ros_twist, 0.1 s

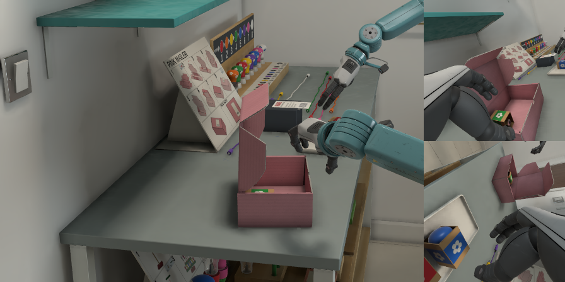R 422 -413 126, 53 -14 -84, 26 97 0, 54, tips 15 12 124, 21 81 126, 4 81 126. L 442 228 178, 2 -60 -80, -70 56 -44, 63, tips 15 -8 124, 21 -86 126, 4 -86 125. Base. Camera 418 1602 653, 16 -94 -30, -99 -16 -3

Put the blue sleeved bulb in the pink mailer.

right_twist: {linear: {x: 0.005, y: 0.000, z: -0.137}, angular: {x: 0.00, y: 0.00, z: -0.04}}
right_gripper: {position: 0.055}
right_thumb: {thumb_x: 0.000, thumb_y: 0.000, thumb_z: 0.000}
right_index: {index_x: 0.000, index_y: 0.000, index_z: 0.000}
right_middle: {middle_x: 0.000, middle_y: 0.000, middle_z: 0.000}
left_twist: {linear: {x: 0.000, y: 0.000, z: 0.000}, angular: {x: 0.00, y: 0.00, z: 0.00}}
left_gripper: {position: 0.063}
left_thumb: {thumb_x: 0.000, thumb_y: 0.000, thumb_z: 0.000}
left_index: {index_x: 0.000, index_y: 0.000, index_z: 0.000}
left_middle: {middle_x: 0.000, middle_y: 0.000, middle_z: 0.000}
cmd_vel: {linear: {x: 0.000, y: 0.000}, angular: {z: 0.00}}
